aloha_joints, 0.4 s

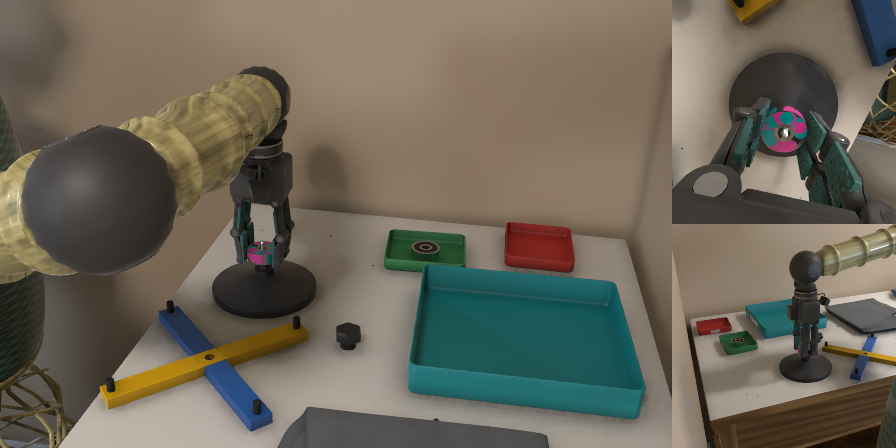R joints 127 49 68 128 113 81 8, 545 -144 74, -1 0 -100, -91 42 1, 42. Torso joints 428. Base. Camera 442 -1164 614, 18 88 -44, 98 -20 1
[2.212, 0.849, 1.184, 2.235, 1.975, 1.418, 0.136, 0.37, 0.428, 0.000, 0.000, 0.000]

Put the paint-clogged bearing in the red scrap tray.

[2.224, 0.852, 1.231, 2.212, 2.015, 1.466, 0.126, 0.26, 0.429, 0.000, 0.000, 0.000]
